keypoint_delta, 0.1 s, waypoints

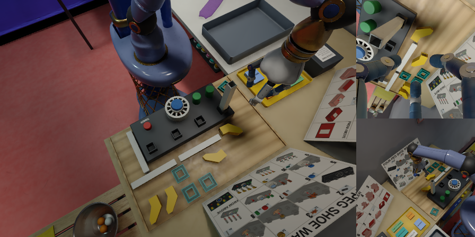R 198 436 263, -15 99 -2, 47 6 -88, 46, tips 0 -31 146, 27 16 147, -27 16 147. Base. Camera 726, -6 92 40, 100 6 0

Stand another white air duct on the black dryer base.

R498500499503500496499500504t500500500i500500500m500500500 B500439499
